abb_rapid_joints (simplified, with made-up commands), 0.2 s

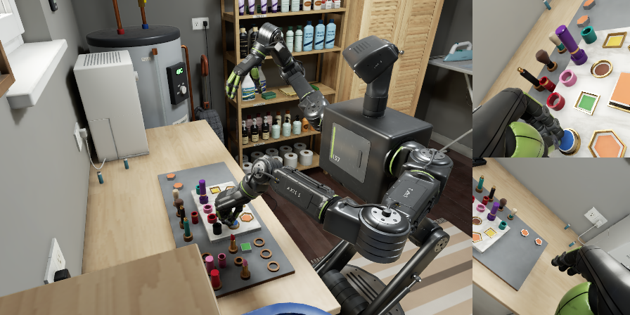R joints 52 108 4 120 114 -97 29, 288 -381 295, 0 -1 -100, 100 0 0, 96, tips 15 -12 123, 21 106 124, 4 106 125, -13 107 122, -28 104 102. L joints 94 27 -89 103 68 -62 42, 521 -13 53, 2 0 -100, -77 63 -2, 0, tips 15 -45 123, 24 -51 125, 6 -49 124, -10 -43 57, -21 -41 52. Torso joints 342. Camera 786 659 674, -34 -80 -49, -91 41 -3
T_ROB_R: MoveAbsJ [51.6,108.1,4.3,119.6,114.2,-96.6,29.0], v10, fine, tool0;
T_ROB_R: g_MoveTo 96.0;
T_ROB_R: Set_thumb [14.9,-12.0,123.1];
T_ROB_R: Set_index [21.1,105.6,124.2];
T_ROB_R: Set_middle [4.0,106.3,125.3];
T_ROB_R: Set_ring [-12.5,106.7,121.6];
T_ROB_R: Set_little [-28.1,104.4,102.2];
T_ROB_L: MoveAbsJ [93.9,27.0,-88.5,102.8,68.1,-62.5,42.2], v10, fine, tool0;
T_ROB_L: g_MoveTo 0.0;
T_ROB_L: Set_thumb [15.2,-45.2,123.5];
T_ROB_L: Set_index [23.7,-51.3,124.8];
T_ROB_L: Set_middle [5.6,-48.7,124.2];
T_ROB_L: Set_ring [-9.8,-42.7,57.1];
T_ROB_L: Set_little [-21.4,-41.4,52.1];
Set_torso [341.6];

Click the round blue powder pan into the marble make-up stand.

T_ROB_R: MoveAbsJ [51.4,108.1,4.4,119.4,114.2,-96.6,29.0], v10, fine, tool0;
T_ROB_L: MoveAbsJ [93.0,26.6,-89.4,102.7,67.6,-62.5,42.5], v40, fine, tool0;
T_ROB_L: g_MoveTo 0.6;
T_ROB_L: Set_thumb [16.8,-59.8,117.6];
T_ROB_L: Set_index [21.9,-44.7,122.1];
T_ROB_L: Set_middle [5.2,-42.0,120.5];
T_ROB_L: Set_ring [-10.8,-42.6,55.9];
T_ROB_L: Set_little [-21.5,-41.4,50.9];
